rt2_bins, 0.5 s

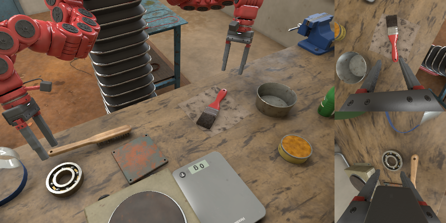R 565 -403 117, 46 12 -88, -86 29 -42, 60. L 527 247 120, 23 -27 -94, -85 -53 -6, 52. Camera 1035 -269 614, -63 30 -72, 46 89 -3

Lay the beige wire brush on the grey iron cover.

0 85 157 103 82 152 151 65 128 128 128 128 128 128 90
